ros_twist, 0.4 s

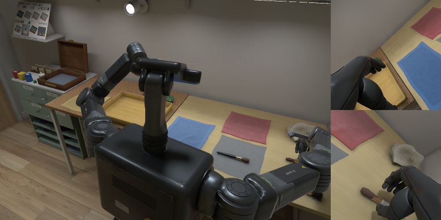R 714 -370 809, 0 0 -100, 97 23 0, 36, tips 15 21 124, 21 72 126, 4 72 125, -13 73 121, -27 75 109. L 474 312 1100, 0 0 -100, -100 0 0, 96, tips 15 12 123, 21 -106 124, 4 -106 125, -13 -107 122, -28 -104 102. Base. Camera -337 -272 1602, 71 46 -54, 54 -84 -1

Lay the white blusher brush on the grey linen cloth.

right_twist: {linear: {x: 0.000, y: 0.000, z: -0.004}, angular: {x: 0.00, y: 0.00, z: 0.00}}
right_gripper: {position: 0.036}
right_thumb: {thumb_x: 0.000, thumb_y: 0.000, thumb_z: 0.000}
right_index: {index_x: 0.000, index_y: 0.000, index_z: 0.000}
right_middle: {middle_x: 0.000, middle_y: 0.000, middle_z: 0.000}
right_ring: {ring_x: 0.000, ring_y: 0.000, ring_z: 0.000}
right_little: {little_x: 0.000, little_y: 0.000, little_z: 0.000}
left_twist: {linear: {x: -0.002, y: -0.001, z: -0.071}, angular: {x: 0.00, y: 0.00, z: 0.00}}
left_gripper: {position: 0.096}
left_thumb: {thumb_x: 0.000, thumb_y: 0.000, thumb_z: 0.000}
left_index: {index_x: 0.000, index_y: 0.000, index_z: 0.000}
left_middle: {middle_x: 0.000, middle_y: 0.000, middle_z: 0.000}
left_ring: {ring_x: 0.000, ring_y: 0.000, ring_z: 0.000}
left_little: {little_x: 0.000, little_y: 0.000, little_z: 0.000}
cmd_vel: {linear: {x: 0.000, y: 0.000}, angular: {z: 0.000}}
